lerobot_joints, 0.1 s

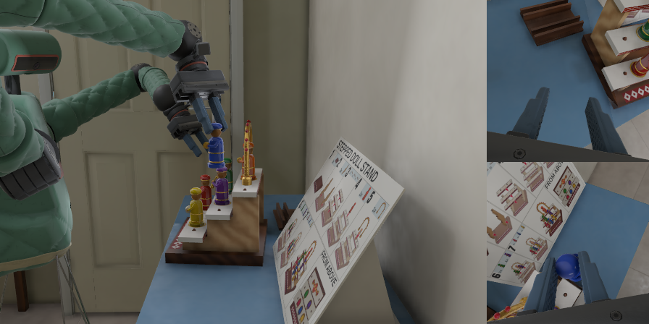R joints 23 133 -4 134 -79 89 107, 444 -541 325, 15 -55 -82, -96 -26 0, 25. L joints 111 34 -94 133 -105 52 52, 561 -106 185, 36 -58 -73, -85 -52 0, 44. Torso joints 446. Camera 119 -1446 468, 38 90 -22, 92 -39 -1
{"right_j1.pos": 23.4, "right_j2.pos": 132.7, "right_j3.pos": -4.0, "right_j4.pos": 134.0, "right_j5.pos": -79.0, "right_j6.pos": 88.8, "right_j7.pos": 107.3, "right_grip.pos": 23, "left_j1.pos": 111.0, "left_j2.pos": 34.2, "left_j3.pos": -94.2, "left_j4.pos": 133.2, "left_j5.pos": -105.5, "left_j6.pos": 52.5, "left_j7.pos": 51.8, "left_grip.pos": 40, "t1.pos": 446.4}

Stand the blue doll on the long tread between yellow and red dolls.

{"right_j1.pos": 15.8, "right_j2.pos": 133.5, "right_j3.pos": 5.5, "right_j4.pos": 135.0, "right_j5.pos": -74.0, "right_j6.pos": 91.9, "right_j7.pos": 118.2, "right_grip.pos": 17, "left_j1.pos": 110.9, "left_j2.pos": 34.2, "left_j3.pos": -94.3, "left_j4.pos": 133.2, "left_j5.pos": -105.6, "left_j6.pos": 52.4, "left_j7.pos": 51.9, "left_grip.pos": 40, "t1.pos": 447.3}
